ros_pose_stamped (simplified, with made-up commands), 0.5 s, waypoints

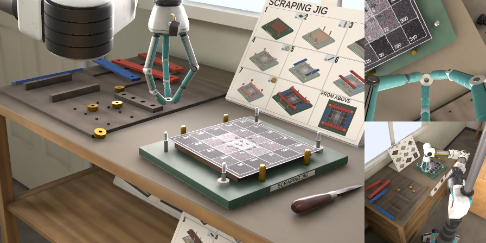R 248 -582 104, 0 0 -100, 7 100 0, 16, tips 0 -12 199, 14 8 199, -12 7 199. Base. Camera -891 -947 508, 90 26 -36, 28 -96 0
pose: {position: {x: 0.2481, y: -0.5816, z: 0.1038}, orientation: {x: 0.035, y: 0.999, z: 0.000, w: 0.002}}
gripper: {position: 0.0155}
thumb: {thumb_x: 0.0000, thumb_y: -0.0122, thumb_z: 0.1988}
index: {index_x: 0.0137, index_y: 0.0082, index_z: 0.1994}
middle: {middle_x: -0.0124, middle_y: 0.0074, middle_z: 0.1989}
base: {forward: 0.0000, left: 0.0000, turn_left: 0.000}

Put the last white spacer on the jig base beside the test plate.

pose: {position: {x: 0.1481, y: -0.6057, z: 0.0887}, orientation: {x: 0.063, y: 0.998, z: -0.002, w: -0.002}}
gripper: {position: 0.0001}
thumb: {thumb_x: 0.0000, thumb_y: -0.0035, thumb_z: 0.1958}
index: {index_x: -0.0004, index_y: -0.0008, index_z: 0.1934}
middle: {middle_x: 0.0000, middle_y: 0.0019, middle_z: 0.1944}
base: {forward: 0.0000, left: -0.0001, turn_left: 0.000}
